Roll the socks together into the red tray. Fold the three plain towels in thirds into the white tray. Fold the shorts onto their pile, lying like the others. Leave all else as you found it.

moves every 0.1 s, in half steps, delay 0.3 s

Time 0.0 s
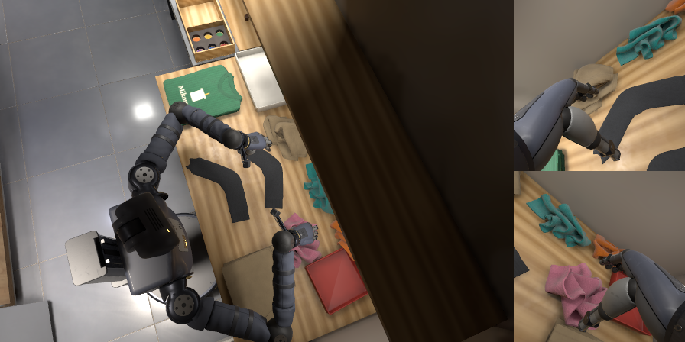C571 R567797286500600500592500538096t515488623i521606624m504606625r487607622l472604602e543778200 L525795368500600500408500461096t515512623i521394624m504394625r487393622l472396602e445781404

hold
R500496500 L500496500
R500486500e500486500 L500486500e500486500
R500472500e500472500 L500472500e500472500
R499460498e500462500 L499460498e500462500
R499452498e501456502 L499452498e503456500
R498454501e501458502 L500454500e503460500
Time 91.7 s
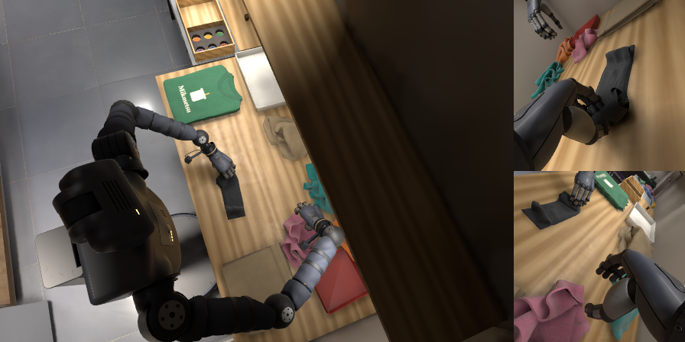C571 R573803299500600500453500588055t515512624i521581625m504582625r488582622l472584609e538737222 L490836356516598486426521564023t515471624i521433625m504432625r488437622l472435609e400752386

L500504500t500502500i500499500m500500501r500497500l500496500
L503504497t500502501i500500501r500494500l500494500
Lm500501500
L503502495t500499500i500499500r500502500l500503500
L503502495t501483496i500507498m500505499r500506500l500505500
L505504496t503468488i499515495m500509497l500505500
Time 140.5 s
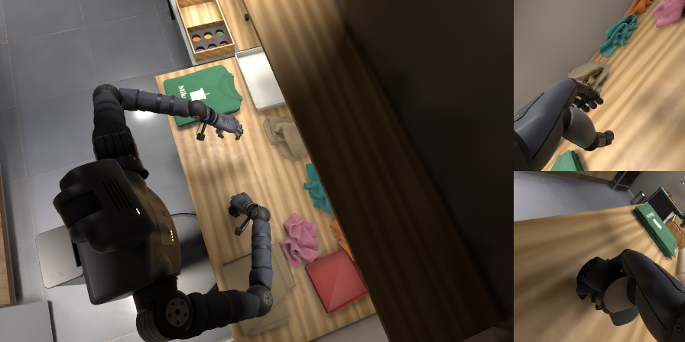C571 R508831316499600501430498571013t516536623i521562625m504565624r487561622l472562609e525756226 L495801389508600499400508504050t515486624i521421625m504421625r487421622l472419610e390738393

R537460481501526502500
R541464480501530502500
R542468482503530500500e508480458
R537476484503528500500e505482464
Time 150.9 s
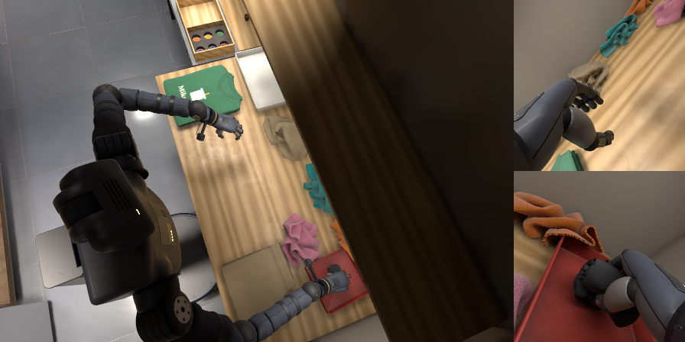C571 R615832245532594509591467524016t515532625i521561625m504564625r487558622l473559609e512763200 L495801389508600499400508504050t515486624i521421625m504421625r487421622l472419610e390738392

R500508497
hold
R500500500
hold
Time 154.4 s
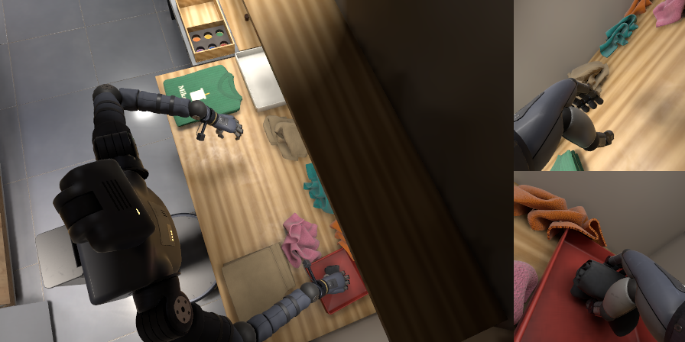C571 R612834244529595508592470524042t515518624i521575626m504575625r487575622l472577609e512763199 L495801389508600499400508504050t515486624i521421625m504421625r487421622l472419610e390738392

R502500499498500501500
R500500500500500503500t501494500i500503500m500503500r500503500l500503500e510490494
Rt501493500i500504500m500504500r500504500l500504500e510488494
R500500500500500503500t500493500
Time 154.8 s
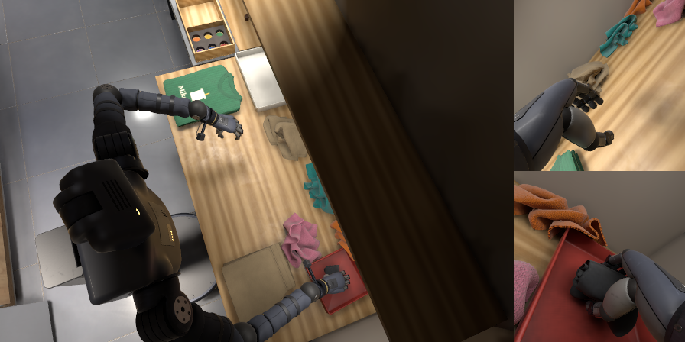C571 R612834244528596507593472524048t515515624i521578626m504579625r488579622l472581609e512763199 L495801389508600499400508504050t515486624i521421625m504421625r487421622l472419610e390738392

R500500500t500490500i500506500m500506500r500506500l501504500
R500500500498500504500i500503500m500503500r500503500l500503500
Rt500485499i500508500m500508500r500509500l501505499
R502500499500500503500t500490500i500504500m500503500r500504500l501501500
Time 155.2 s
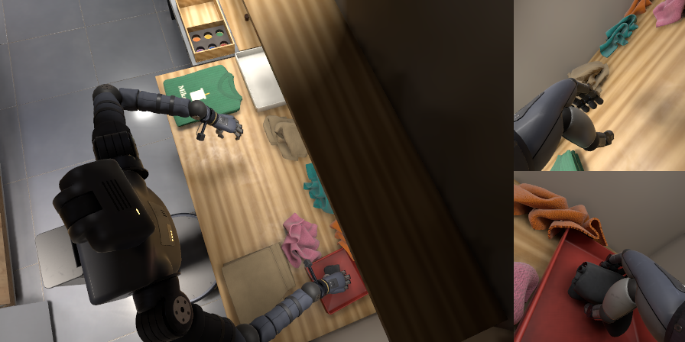C571 R612834244526596507593474524057t515510624i521582626m504583625r488583622l472585609e514761198 L495801389508600499400508504050t515486624i521421625m504421625r487421622l472419610e390738392

R499502498498500504500t500484498i500510500m500510500r500510500l500508497
R499502498498500504500t500489499i500505500m500505500r500505500l499506498
R500502500498498504500t500483496i500512499m500512500r500512500l499511495
Rt500486495
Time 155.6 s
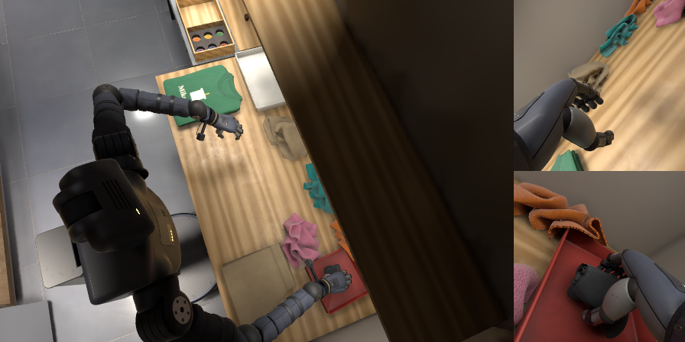C571 R612834244523597506594476524075t515500624i521590626m504589626r487591622l473590609e516759197 L495801389508600499400508504050t515486624i521421625m504421625r487421622l472419610e390738392

R501498502500500503500t500490496l500505497
Rt500504502
R500498500t500509504m500501500
hold
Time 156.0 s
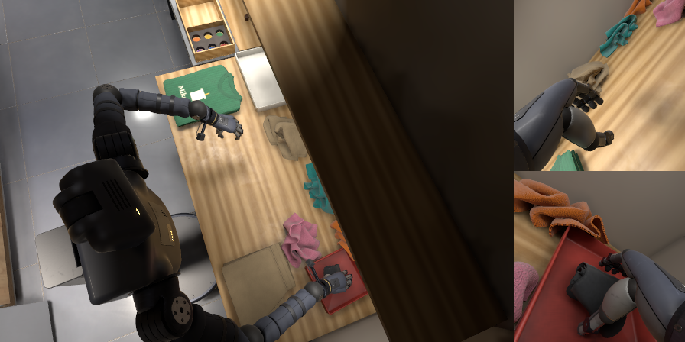C571 R612834244520598505594479525096t515482620i521603625m504602626r487603622l473599605e517758197 L495801389508600499400508504050t515486624i521421625m504421625r487421622l472419610e390738392

hold
R500492500
R499484498
R497474500
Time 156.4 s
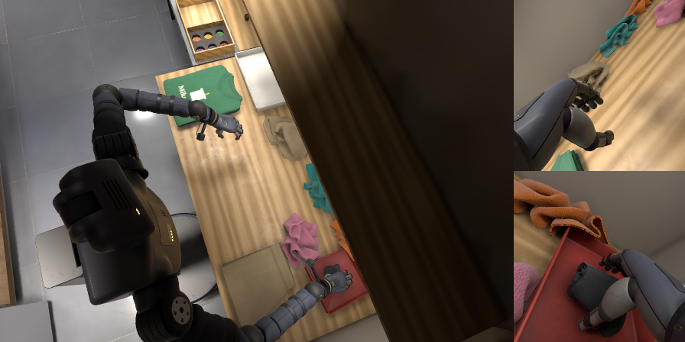C571 R612834244520598505595480525096t515489623i521603625m504603626r487604622l473599605e518758197 L495801389508600499400508504050t515486624i521421625m504421625r487421622l472419610e390738392

R497468500
R496462501
R496460501t500502501i500499501r500499500l499503499
R497460505502500499500
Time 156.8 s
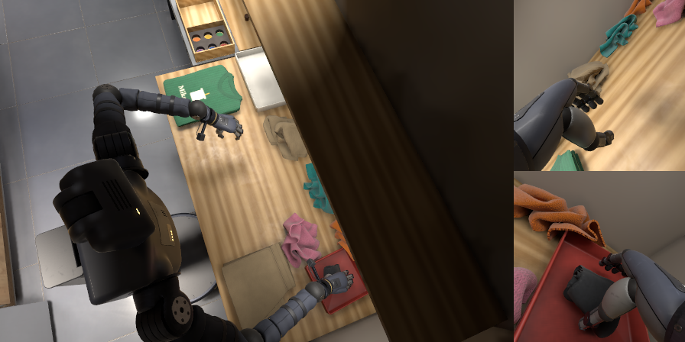C571 R612831244520598505595480525096t515490624i521603625m504603626r487604622l473599605e517757195 L495801389508600499400508504050t515486624i521421625m504421625r487421622l472419610e390738392

R499462508t500504501i500496501m500497500r500497500l499500500
R498464515500500497500t500507502m500499500r500497500
R494464521502500496500t500518503i499494501m500497500r500496500l500497501
R493470525502500496500t500502500i500503499m500496500r500496500l500499501
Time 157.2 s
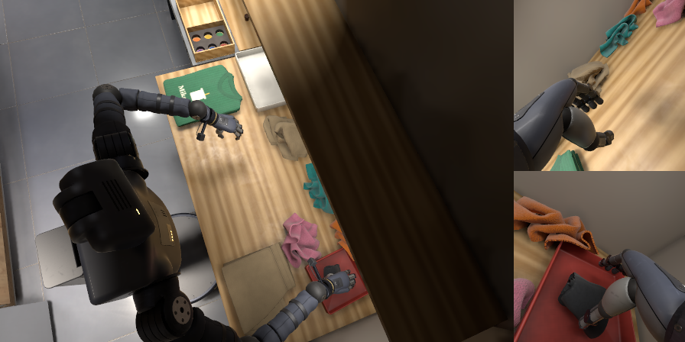C571 R611821244520598505595479525095t515491624i521601626m504603626r487603622l472601604e517755190 L495801389508600499400508504050t515486624i521421625m504421625r487421622l472419610e390738392

R493474525500500494500i500501498r500496500l500499501
R494480521i500502498m500496500r500496500l500497502
R496486514500500497500i500503498m500496499r500498500l501498501
R499492508t499500499i500500499m500497500l501498501
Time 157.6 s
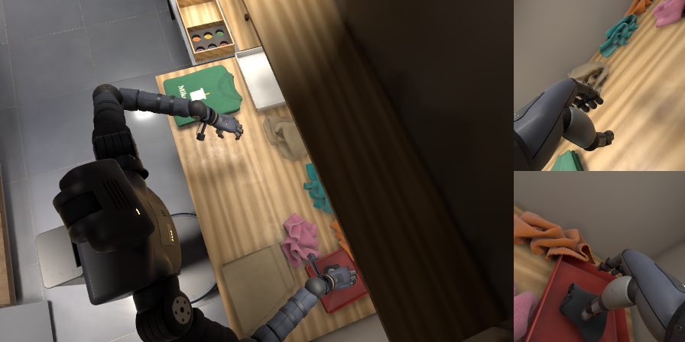C571 R610814249523597506594476525080t515501626i521594628m504599626r487598622l472599605e516754189 L495801389508600499400508504050t515486624i521421625m504421625r487421622l472419610e390738392

Rt499502499
Rt500503500m500498500
Rt501517501i500492501m500495500
Rt500502500i500499500m500499500r500498500l500498501
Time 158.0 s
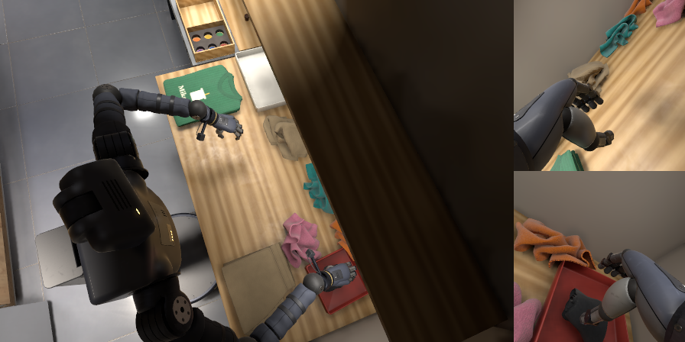C571 R609812252525597506593474525082t515497625i521595626m504594625r488595622l472597606e516755190 L495801389508600499400508504050t515486624i521421625m504421625r487421622l472419610e390738392

R506502500506502500500t500505500i500497500m500499500
R513502499508504501500t500497499i500500499m500498500r500497500l500498501
R523502499514506501500t500504500i500498500r500496500l500497501
R531502499520508499500t501518499i500491501m500493500r500492500l500493502
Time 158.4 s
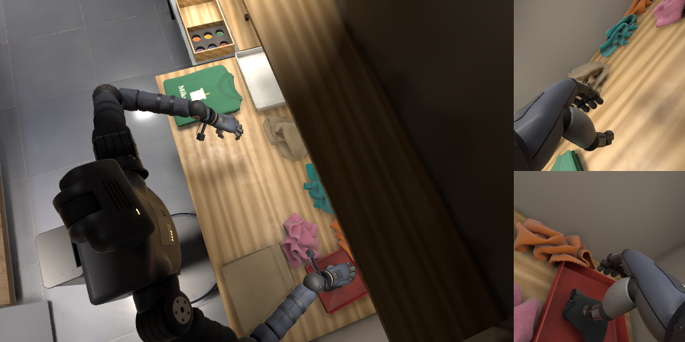C571 R609812252525597507593474524070t515506625i521591626m504592625r488594622l473595607e516755190 L495801389508600499400508504050t515486624i521421625m504421625r487421622l472419610e390738392

R535504501523510499500t500503500i500495500m500495500r500495500l500497501
R537504500524510497500t499501500i500494500m500495500r500495500l500493501
R540504500526512496500t499498500i500498499m500495500r500495500
R540506500524512495500i500496500m500495500r500491500l500491500
